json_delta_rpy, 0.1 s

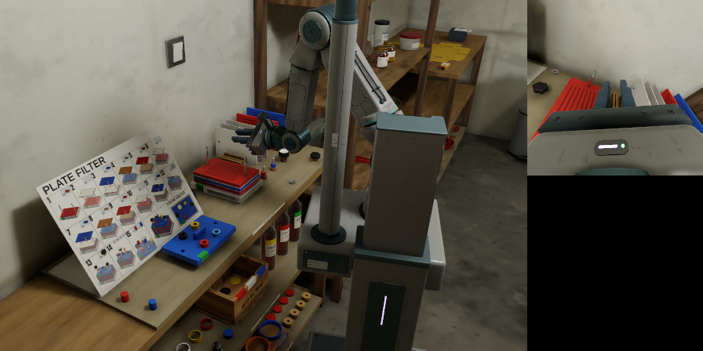R 292 491 193, 35 91 -21, 84 -21 50, 18. Base. Camera -1087 78 833, 85 20 -48, 23 -97 0

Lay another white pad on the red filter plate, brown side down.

{"arm": {"position": {"x": 20.3, "y": 1.2, "z": 1.2}, "rotation": {"roll": 0.4, "pitch": 4.2, "yaw": 0.3}}}
